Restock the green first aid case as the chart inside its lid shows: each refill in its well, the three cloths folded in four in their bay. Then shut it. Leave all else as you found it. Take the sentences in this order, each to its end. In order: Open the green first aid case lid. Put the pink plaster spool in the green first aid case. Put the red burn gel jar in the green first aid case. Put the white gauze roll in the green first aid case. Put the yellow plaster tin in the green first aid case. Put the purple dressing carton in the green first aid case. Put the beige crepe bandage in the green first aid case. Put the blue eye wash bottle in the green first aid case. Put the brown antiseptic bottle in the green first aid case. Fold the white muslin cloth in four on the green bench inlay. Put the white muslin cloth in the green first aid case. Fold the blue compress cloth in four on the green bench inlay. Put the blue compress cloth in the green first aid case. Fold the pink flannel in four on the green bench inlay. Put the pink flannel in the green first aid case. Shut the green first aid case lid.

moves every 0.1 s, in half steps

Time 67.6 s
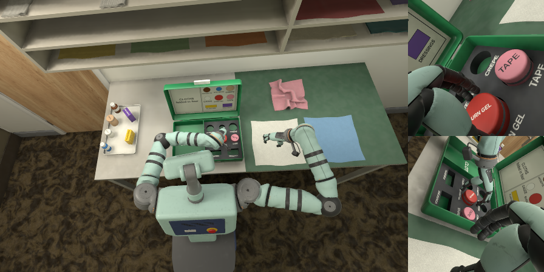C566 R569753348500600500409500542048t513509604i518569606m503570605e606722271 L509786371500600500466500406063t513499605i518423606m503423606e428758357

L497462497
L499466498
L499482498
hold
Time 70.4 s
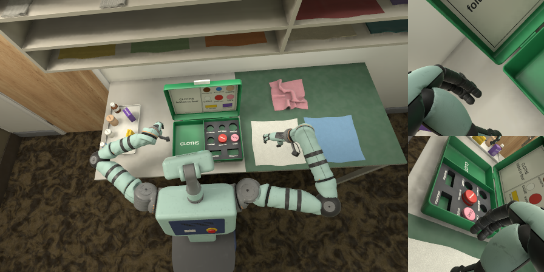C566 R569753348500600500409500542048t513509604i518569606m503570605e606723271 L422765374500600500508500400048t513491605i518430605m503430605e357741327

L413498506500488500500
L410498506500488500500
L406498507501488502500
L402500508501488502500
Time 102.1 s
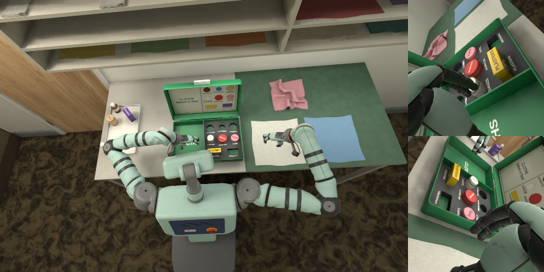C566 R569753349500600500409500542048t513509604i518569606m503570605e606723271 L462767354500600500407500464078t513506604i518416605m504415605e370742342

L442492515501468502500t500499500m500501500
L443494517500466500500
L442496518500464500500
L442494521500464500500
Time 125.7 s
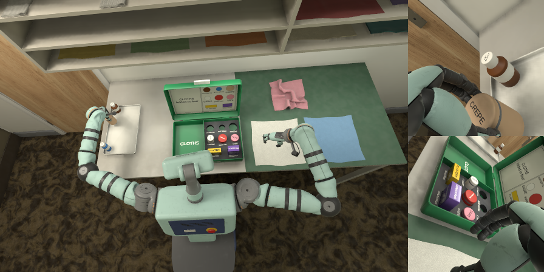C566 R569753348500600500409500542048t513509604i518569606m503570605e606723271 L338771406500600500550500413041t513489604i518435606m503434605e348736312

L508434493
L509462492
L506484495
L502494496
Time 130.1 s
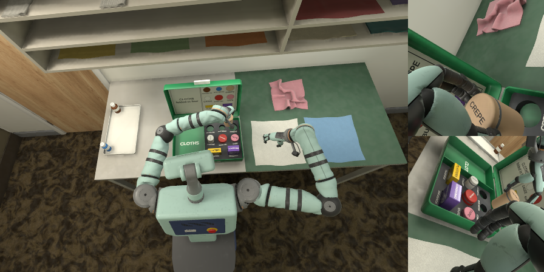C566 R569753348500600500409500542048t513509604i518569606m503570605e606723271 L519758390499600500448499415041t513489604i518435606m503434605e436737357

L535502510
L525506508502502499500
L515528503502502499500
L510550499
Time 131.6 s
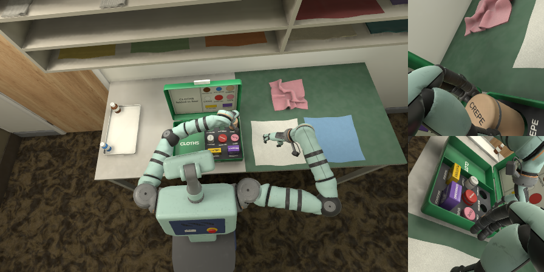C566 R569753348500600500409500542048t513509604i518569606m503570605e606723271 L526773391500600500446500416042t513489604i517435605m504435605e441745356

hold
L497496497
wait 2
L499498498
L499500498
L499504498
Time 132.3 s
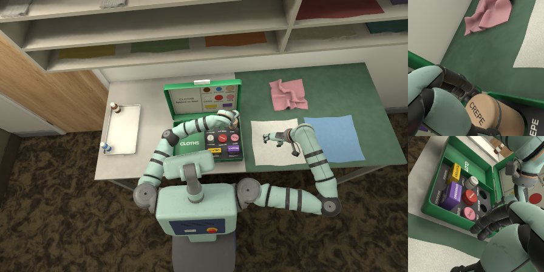C566 R569753348500600500409500542048t513509604i518569606m503570605e606723271 L526773392500600500445500416042t513489604i517435605m504435605e441746356

L499506498
L499506498
L497508497
L497512497
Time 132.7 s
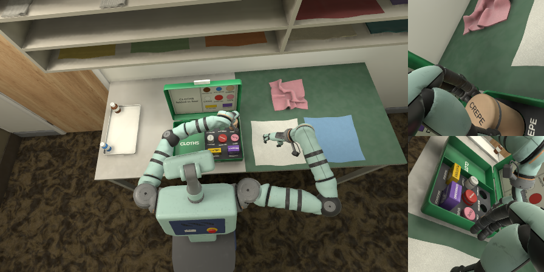C566 R569753348500600500409500542048t513509604i518569606m503570605e606723271 L526776392500600500445500416042t513489604i517435605m504435605e441747356

L497514497
L499514498
L499512498
L497510497
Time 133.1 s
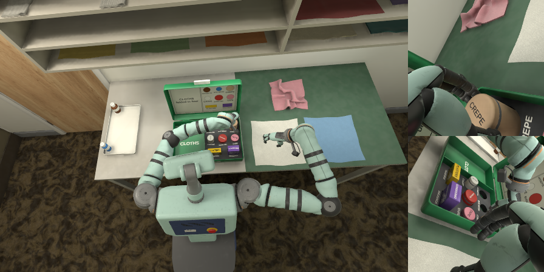C566 R569753348500600500409500542048t513509604i518569606m503570605e606723271 L526779392500600500446500416042t513489604i517435605m504435605e441749355

L497506497
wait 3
Lt499492499i500505499m500503499
Lt500499500i500500501m500500501
Lt500501500i500499500m500499500
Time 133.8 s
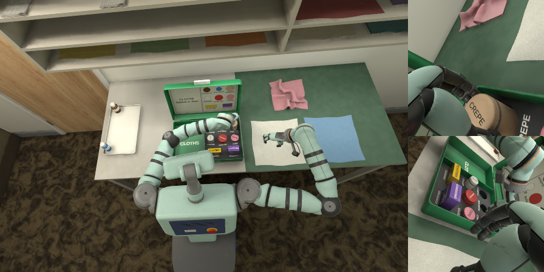C566 R569753348500600500409500542048t513509604i518569606m503570605e606723271 L526780392500600500445500416044t512490604i517434606m504434606e441750355

Lt500501500i500498500m500498500
Lt500502500i500498500m500498500
Lt500503500i500497500m500497500
Lt500505500i500494500m500493500
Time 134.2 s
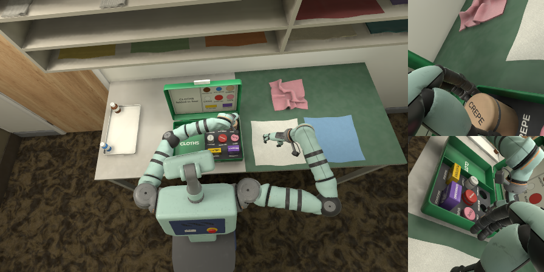C566 R569753349500600500409500542048t513509604i518569606m503570605e606723271 L526781392500600500445500416049t512493604i517431606m503432606e441750355

Lt500503500
hold
hold
L497492497
L497484497
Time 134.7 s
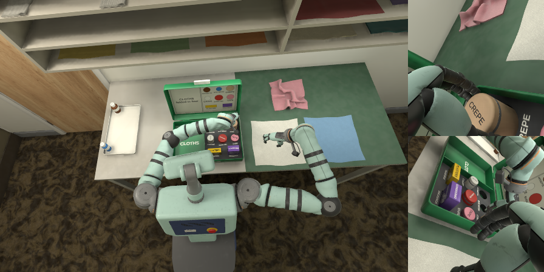C566 R569753348500600500409500542048t513509604i518569606m503570605e606723271 L526780392500600500445500416056t512495604i517427605m503426605e441750355

L499472498
L499460498
L497464497
L497480497
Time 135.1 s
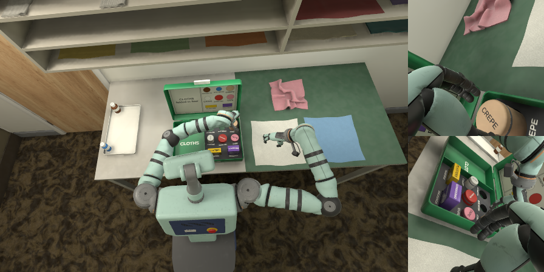C566 R569753348500600500409500542048t513509604i518569606m503570605e606723271 L526774392500600500445500416056t512495604i517427605m503426605e441746356

hold
hold
hold
L485486495
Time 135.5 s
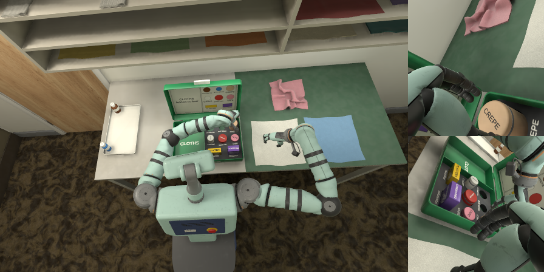C566 R569753349500600500409500542048t513509604i518569606m503570605e606723271 L525773392500600500445500416056t512495604i517427605m503426605e442746356

L471476491t500499500m500501500
L454476489
L439482487500498500500m500500499
L430486486t500499500i500501500m500501500
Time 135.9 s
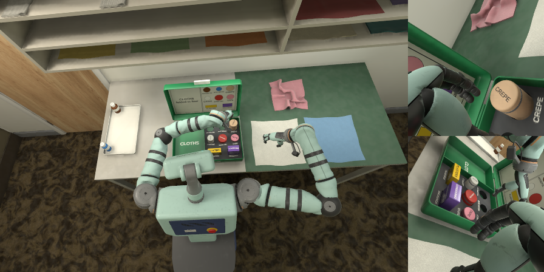C566 R569753348500600500409500542048t513509604i518569606m503570605e606723271 L514769390500600501446501416055t512494604i517427605m503427605e432745358

L426488487498496501500t500498500i500502500m500502500
L424492486498494501500t500495500
L422492486498492501500t500498500m500502500
L419490485498492501500t500496500i500502500
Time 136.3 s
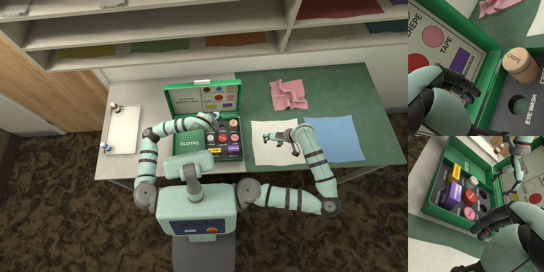C566 R569753348500600500409500542048t513509604i518569606m503570605e606723271 L498767387500600501450501413050t513491604i517429605m504429605e416745359

L416492485498490501500t500499500m500501500
L415492484498488501500t501500500m500501500
L415494484498488501500t501500500
L413494485498488501500t500500501i501501500m500501500
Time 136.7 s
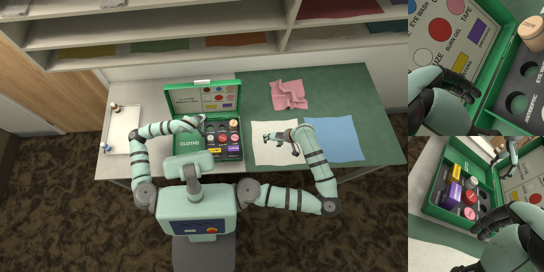C566 R569753348500600500409500542048t513509604i518569606m503570605e606723271 L479766384501600501458501409048t513491604i517430605m504430605e399744357

L410494485498488501500t500499500i501502500m500502500e427498476
L410494485498486501500t500496500i500502500e427500470
L410494485498486501500t500499500m500502500
L409494483498486501500t500498500i500502500
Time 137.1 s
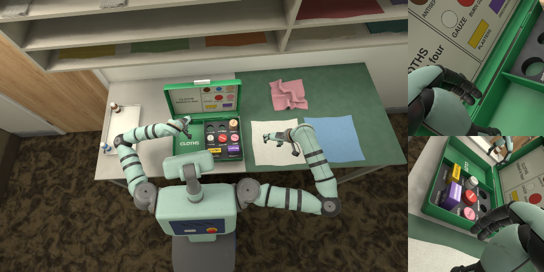C566 R569753348500600500409500542048t513509604i518569606m503570605e606723271 L459766381501600501467501406044t513489605i518432605m504432605e382742350

L408496484498484501500t500494499i500505499m500503499
L409496486498484501500t500498500i500501500m500501500
L409496486498486501500t500494499i500504500m500503500
L410496485498486501500t499502500i500499500m500501500e432498437
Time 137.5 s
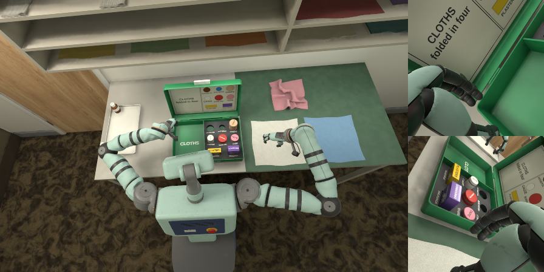C566 R569753348500600500409500542048t513509604i518569606m503570605e606723271 L440765378500600501478501402037t513484604i518436605m504434605e366740338

L410498485498486501500t499501500i500501500m500501500e440498433
L410498485498486501500i500499500
L410496485498488501500m500501500
L413496485498488501500
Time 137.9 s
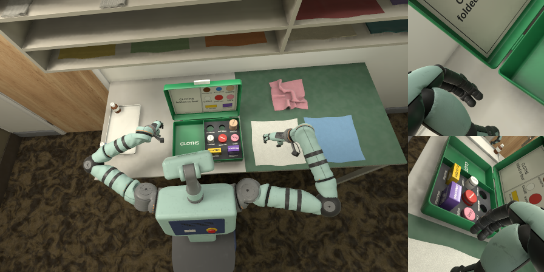C566 R569753348500600500409500542048t513509604i518569606m503570605e606723271 L420765375500600500488500401038t513486604i518435605m504435605e353737321

L413498485500488500500
L408498484500488500500
L403498483500488500500
L399498481498488501500
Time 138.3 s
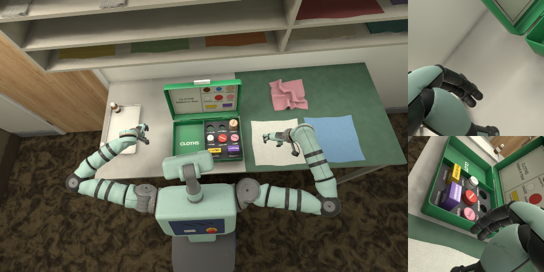C566 R569753348500600500409500542048t513509604i518569606m503570605e606723271 L399766372500600500497500400038t512486604i518435605m504436605e346725297

L396498481498488501500
L393496483500488500500
L391494483501488502500
L392496482501488502500
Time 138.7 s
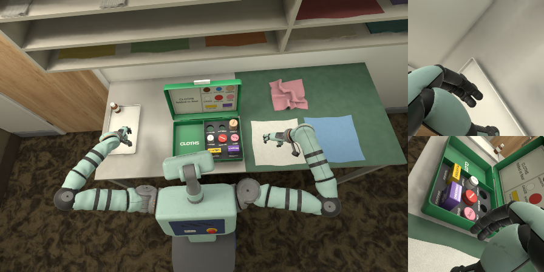C566 R569753348500600500409500542048t513509604i518569606m503570605e606723271 L375765368500600500506500400038t512486604i518435605m504436605e354704277

L395496482500488500500e513488465
L398498482500488500500e505500475
L403498483500488500500e501502483
L413498485500490503500
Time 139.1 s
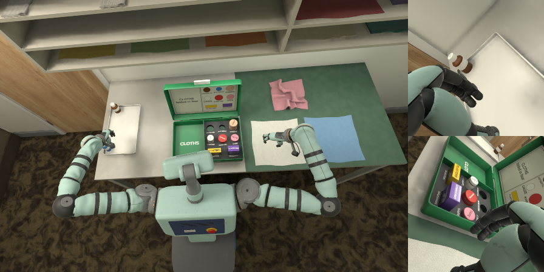C566 R569753348500600500409500542048t513509604i518569606m503570605e606723271 L353765365501600500515500401038t512486604i518435605m504436605e356702270

L422498486500492503500
L434498488498492501500
L444498490498492501500
L458498491
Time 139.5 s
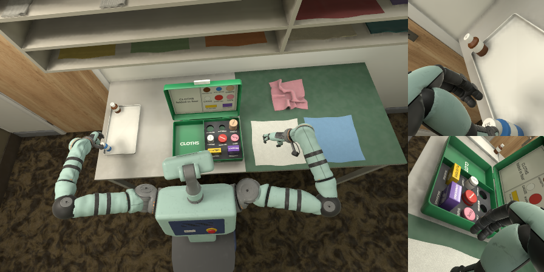C566 R569753348500600500409500542048t513509604i518569606m503570605e606723271 L339766363500600500520500402038t512486604i518435605m504436605e355704269

L471500494501498502500
L483508496
L493518498
L496532498
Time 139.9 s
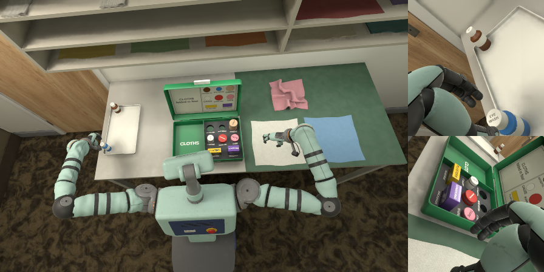C566 R569753348500600500409500542048t513509604i518569606m503570605e606723271 L336769362500600500521500402038t512486604i518435605m504436605e354705270

L497542497
L497538497
L499526498
L500512497
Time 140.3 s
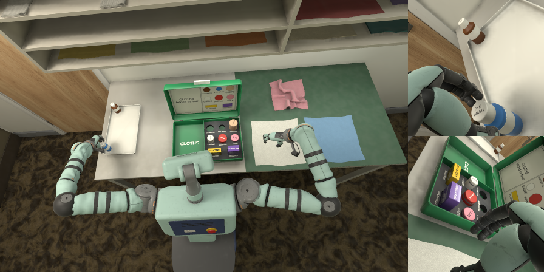C566 R569753348500600500409500542048t513509604i518569606m503570605e606723271 L335777362500600500521500402038t512486604i518435605m504436605e353706272

hold
hold
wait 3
L502498499
hold
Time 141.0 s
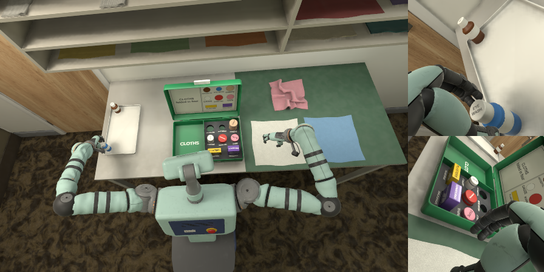C566 R569753348500600500409500542048t513509604i518569606m503570605e606723271 L335777362500600500521500402038t512486604i518435605m504436605e353706272

L502496499
L502496499
hold
Lt500497500i500502500m500502500
Lt500495500i500505500m500504500
Lm500504500
Lt500496500i500505500m500504500
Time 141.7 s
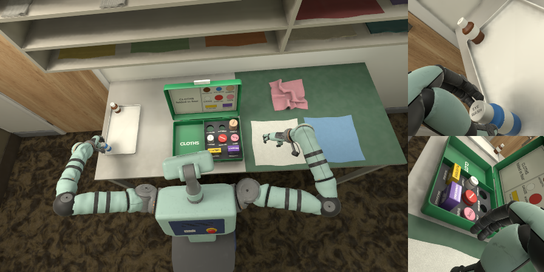C566 R569753348500600500409500542048t513509604i518569606m503570605e606723271 L335777362500600500521500402031t513482604i518439605m504439605e353706272

Lt500496500i500505500m500504500
Lt500496500m500504500
Lt500496500i500505500m500504500
Lt500496500i500505500m500504500
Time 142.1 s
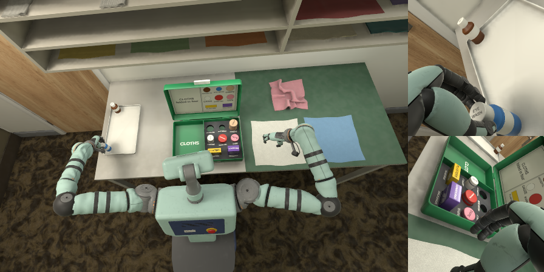C566 R569753348500600500409500542048t513509604i518569606m503570605e606723271 L335777362500600500521500402022t513478605i518444605m504443605e353706272

Lt500496500i500505500m500504500
Lt500499500i500501500m499500500
Lt501494498i500503498m500501499
Lt501488497i500506498m500502499
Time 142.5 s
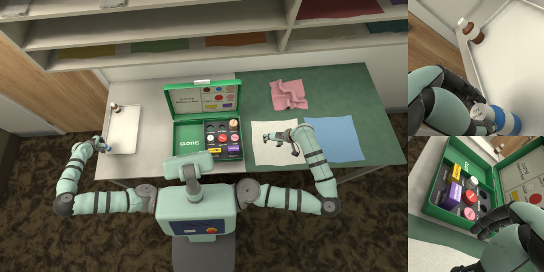C566 R569753348500600500409500542048t513509604i518569606m503570605e606723271 L335777362500600500521500402020t513478605i518445605m503444605e353706272

Lt501486496i499509498m500504499
Li499508498m500504499
Lt501487496i499510497m500505498
hold
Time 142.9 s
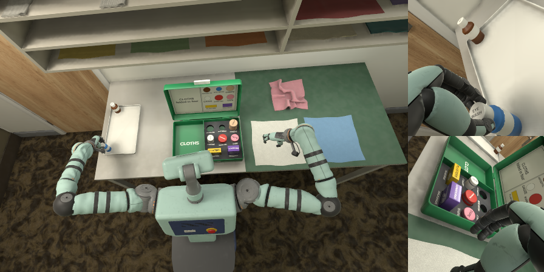C566 R569753348500600500409500542048t513509604i518569606m503570605e606723271 L335777362500600500521500402018t513476604i517446605m503445605e353706272

hold
hold
Le493512498
Le490520495
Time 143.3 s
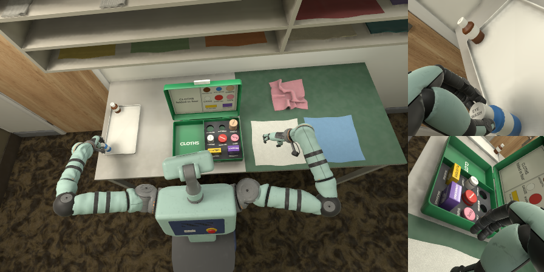C566 R569753348500600500409500542048t513509604i518569606m503570605e606723271 L335777362500600500521500402018t513476604i517446605m503445605e352707272

L500490497
L500474497
L502454496e499502490
L503436495e500504484
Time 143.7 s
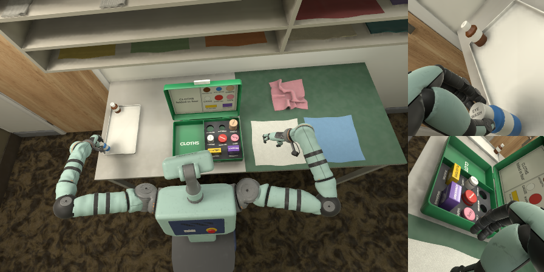C566 R569753349500600500409500542048t513509604i518569606m503570605e606723271 L335772362500600500521500402018t513476604i517446605m503445605e352708269

L502428496
L503438497
L507456499
L513472500
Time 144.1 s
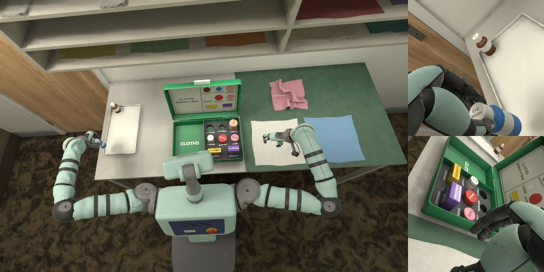C566 R569753348500600500409500542048t513509604i518569606m503570605e606723271 L336760362500600500521500402018t513476604i517446605m503445605e353707267

L524480500500502500500
L541484502500504500500
L554486504500504500500
L566488506500506500500
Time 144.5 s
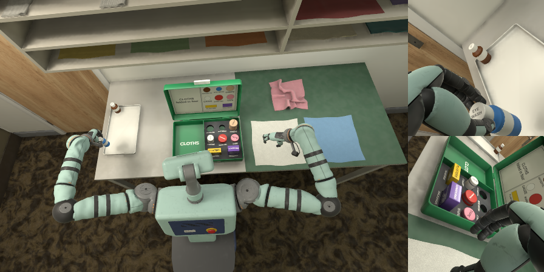C566 R569753348500600500409500542048t513509604i518569606m503570605e606723271 L345757363499600500519500402018t513476604i517446605m503445605e354706266

L577488507500508497500
L586488508500510497500
L593490510500510500500e491506521
L600492512500510500500
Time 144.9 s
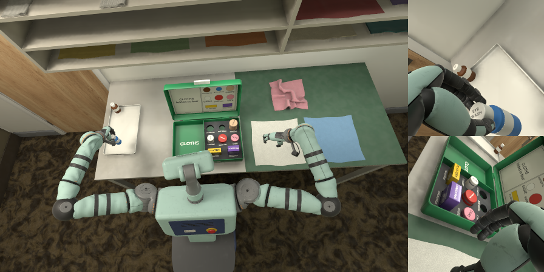C566 R569753348500600500409500542048t513509604i518569606m503570605e606723271 L364755365499600500512500401018t513476604i517446605m503445605e354705269

L604492511502512499500
L607492511500512497500
L608492512499512498500
L607496514499512498500
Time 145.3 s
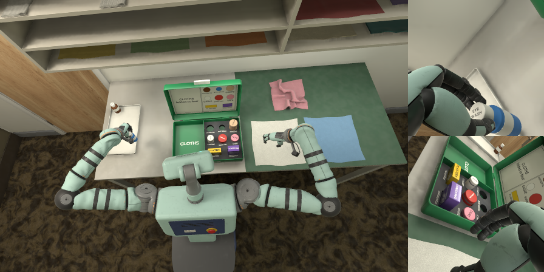C566 R569753348500600500409500542048t513509604i518569606m503570605e606723271 L388754368499600500503500400018t513476604i517446605m503445605e350710281

L603496512500512497500t500487497m501505499
L597496512502512499500
L594494511502510499500
L591494511500510500500
